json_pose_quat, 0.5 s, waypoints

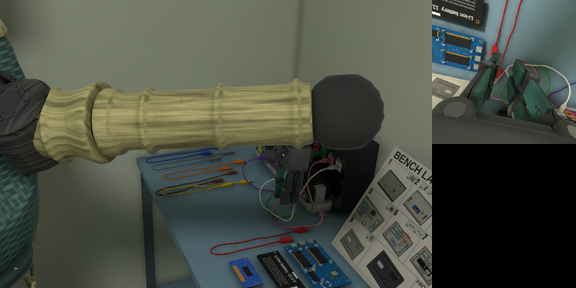R 626 -471 130, -5 4 -100, 63 77 0, 22. Base. Camera -471 -927 862, 76 47 -45, 53 -85 2
{"arm": {"position": [0.626, -0.471, 0.130], "rotation": [0.029, -0.337, -0.941, -0.012], "gripper": 0.022}, "base": [0.000, 0.000, 0.000]}

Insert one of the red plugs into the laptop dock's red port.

{"arm": {"position": [0.616, -0.454, 0.034], "rotation": [0.042, -0.340, -0.939, -0.015]}}
